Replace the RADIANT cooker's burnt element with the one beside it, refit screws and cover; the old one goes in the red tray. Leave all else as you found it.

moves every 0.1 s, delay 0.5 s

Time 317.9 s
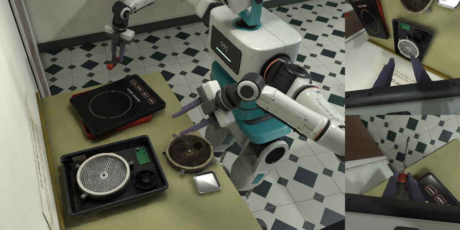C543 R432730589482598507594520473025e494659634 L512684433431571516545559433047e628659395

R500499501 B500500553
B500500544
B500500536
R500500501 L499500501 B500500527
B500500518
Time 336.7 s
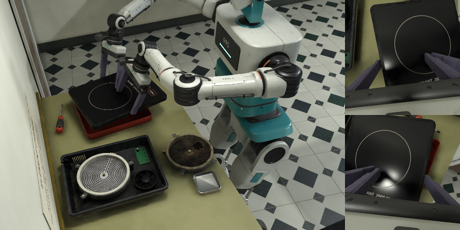C543 R433733556483592464438518577128e496655631 L454734524462592497451482585128e514666459

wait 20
R518498471 L492492518
R519498465492495494500 L492492511509506506500
R520498458e490499486 L492492503509507506500
R520497453493496495500 L493492498508507506500
R521496445493496496500 L493492491508508506500
R522496439492497496500 L493492485508509506500
R522496435492497495500 L493492481509509506500
R522496434492497495500 L493491481509509506500
R522496434492497496500 L493491482508509506500
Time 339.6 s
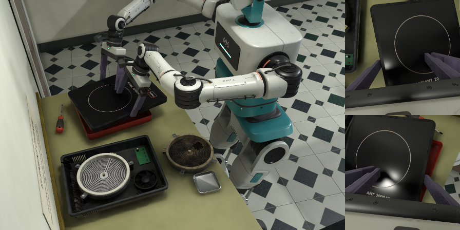C543 R433733550484592464440520577128e494653627 L454734518462592498452482586128e515666451

R523496434491497496500 L494491482508509506500e519501466
R523495433491497496500 L494491482508509506500e520500468
R523495433491497496500 L494492483508509506500e522503469
R523495433491497496500 L494493484508509506500e522505472
R523495432491497496500 L494492484508509506500e523505474
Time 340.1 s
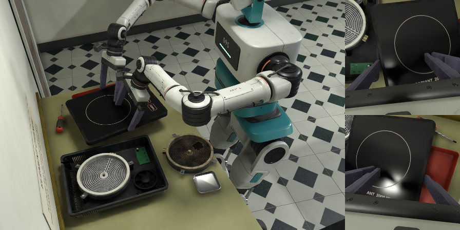C543 R435733530481592465444519581128e486650612 L454734496461592501458481589127e523666431

R523494432491497496500 L493491484508510506500e524503475
R524494431490497496500 L494492484508510506500
R524495432490497496500 L493492485508509506500
R523494432490498496500e501506459 L493491486508509506500
R524495431490498496500 L493492486508510505500
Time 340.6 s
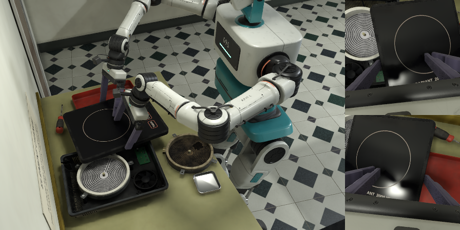C543 R438733507480592466449520584128e481647593 L455734473461592503463482591127e534666415

R524494431490497496500 L493493486508510505500
R524495432490497496500 L493494487508509505500
R524496434490497496500 L492494489508509505500
R523499440491497496500 L492497496508509505500
R522503447 L492500504
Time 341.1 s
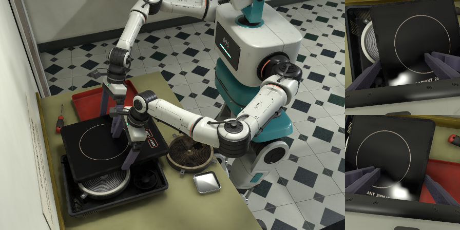C543 R440733485478592467455520587128e481648571 L455733449461592505469482593127e546666405

R521505459490496497500 L491502516507507505500
R520504469 L490502526
R519501473 L491499531508507505500
hold
hold
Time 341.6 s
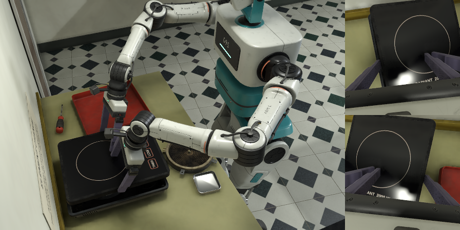C543 R443734465477592469459520589128e486654552 L456735428462592507474482595127e553668400

hold
hold
hold
hold
hold
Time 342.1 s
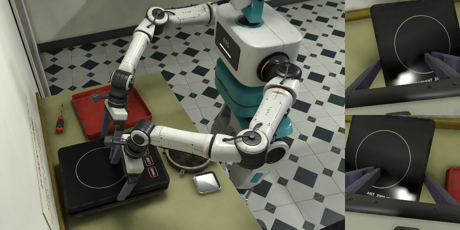C543 R443737462476592469460520589128e487655551 L456737426461592507475482595127e554669400

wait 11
R520497473491494496500 L492497531509506504500
R520500472 L492500530510506504500
R520503472491494495500 L491502530
R520504472 L491502531
R520505473 L491502532
R520504474 L491502532
R520503474 L491502533
R520502474 L491500533
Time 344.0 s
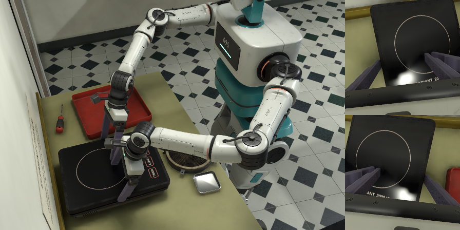C543 R443739462477592469460520589128e487657550 L456739425462592508474481595127e554670400

L491498533
R520500474 L491498533
hold
hold
hold
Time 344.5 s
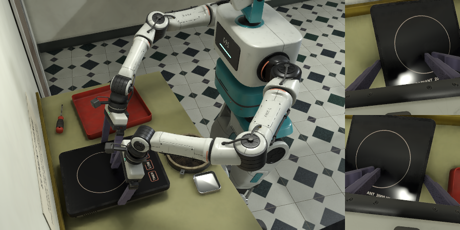C543 R443742461477592469460520589127e487659549 L456743425462592507474482595127e553671400

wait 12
R518499478 L493497528
R515498483 L495496522e504502498
R511497489491495496504 L497496515509506504504e506501497
R507497495 L499496509
R503495500 L501494502
R500490505 L503490497
R499475505 L503476496
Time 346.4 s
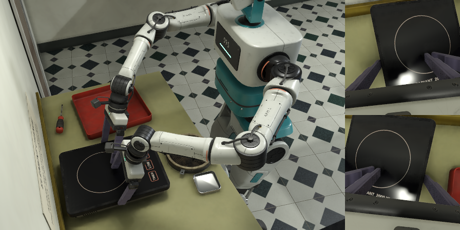C543 R443742462477592468459521589126e486659550 L456742425461592508475481595126e554671400

R498462504 L502463497
R499458502 L501456498
R499459502 L501458498
R500468501 L500468498
R500480500 L500480499
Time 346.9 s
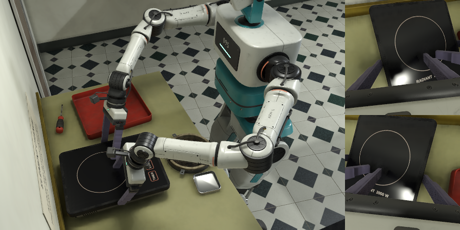C543 R443739464481590461457529585120e484657558 L457739424459590517480473594120e558670398

R499491500 L500491500
L500497500
hold
hold
R508502501501498501495 L505500498
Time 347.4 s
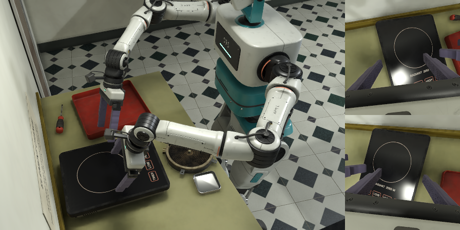C543 R443718464481590461456528585120e484647560 L457718423459590517480473594120e559663397

R518504502501495502482 L512499496498498500500
R532506504501492503500 L522497492496496500500
R543508505502489504479 L531496489495495500500
R550509506503487505500e503482508 L538496487494495499500
R552509505503486506486e505481504 L542495486493495499500
